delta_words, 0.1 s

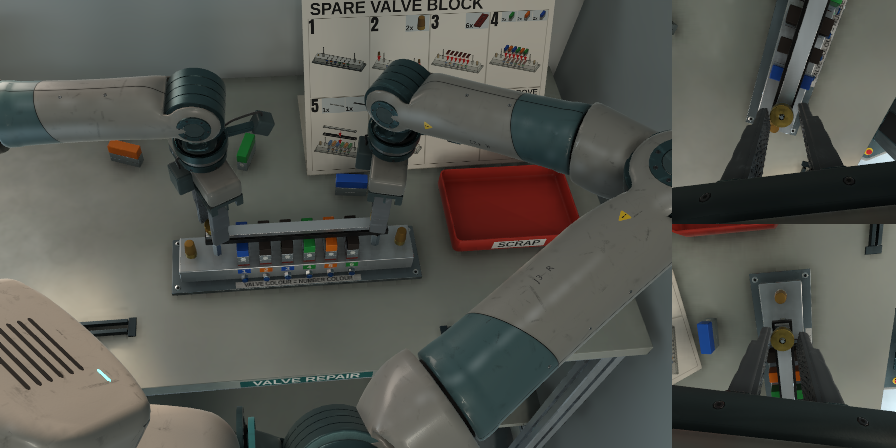R 116 930 643, 0 100 0, -12 0 -99, 32. L -132 931 615, 0 100 0, 53 0 -85, 35. Base. Camera 1854, 4 83 56, 100 -5 0

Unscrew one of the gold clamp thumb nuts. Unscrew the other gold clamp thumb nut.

R right 2 away 2 ccw 34 close 15 L right 1 away 3 ccw 33 close 18 B500500500
